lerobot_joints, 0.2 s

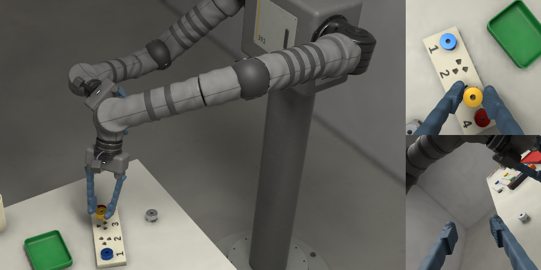R joints 39 21 -28 77 -86 90 -67, 571 -15 1021, -9 100 0, 82 8 -57, 50. L joints 99 8 -128 49 -96 75 -127, 755 168 925, 26 17 -95, 58 -81 1, 28. Camera 1246 1296 2084, -46 -65 -60, -83 55 4
{"right_j1.pos": 39.1, "right_j2.pos": 21.3, "right_j3.pos": -27.8, "right_j4.pos": 76.5, "right_j5.pos": -86.2, "right_j6.pos": 90.0, "right_j7.pos": -66.8, "right_grip.pos": 41, "left_j1.pos": 99.5, "left_j2.pos": 8.4, "left_j3.pos": -127.9, "left_j4.pos": 48.8, "left_j5.pos": -96.4, "left_j6.pos": 75.1, "left_j7.pos": -126.6, "left_grip.pos": 23}

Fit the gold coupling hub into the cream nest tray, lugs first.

{"right_j1.pos": 39.1, "right_j2.pos": 21.3, "right_j3.pos": -27.8, "right_j4.pos": 76.5, "right_j5.pos": -86.2, "right_j6.pos": 90.0, "right_j7.pos": -66.8, "right_grip.pos": 41, "left_j1.pos": 99.0, "left_j2.pos": 8.5, "left_j3.pos": -127.9, "left_j4.pos": 49.2, "left_j5.pos": -96.6, "left_j6.pos": 74.3, "left_j7.pos": -126.4, "left_grip.pos": 0}
